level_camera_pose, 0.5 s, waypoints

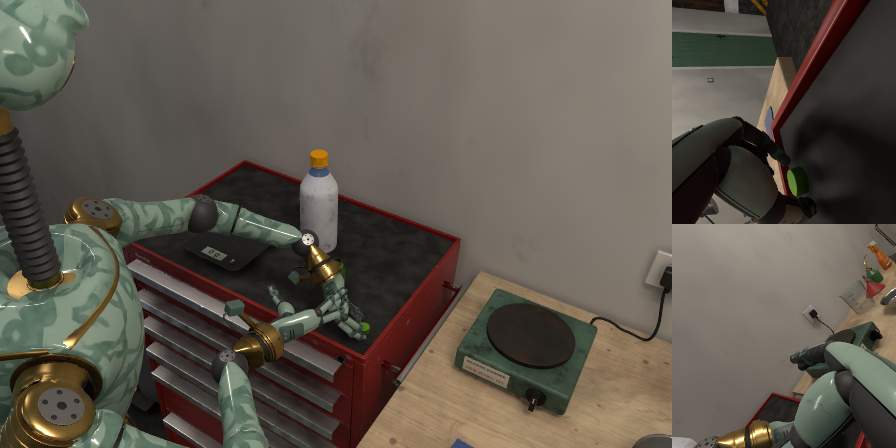R -36 688 771, 9 0 100, 100 1 -9, 81, tips 13 -23 96, 17 101 99, 3 102 98. L 66 854 846, 67 74 4, -6 0 100, 25, tips 13 -12 104, 13 -63 105, 5 -36 62. Camera 867, 1 58 81, 100 -2 0
R491672443509500600600501491081t500500500i500500500m500500500 L516713462567574504494500600025t500500500i500500500m500500500

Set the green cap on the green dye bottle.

R491672443510501599599500490081i500502497 L517714462567575504494500600030t500502500i500494500m500500501
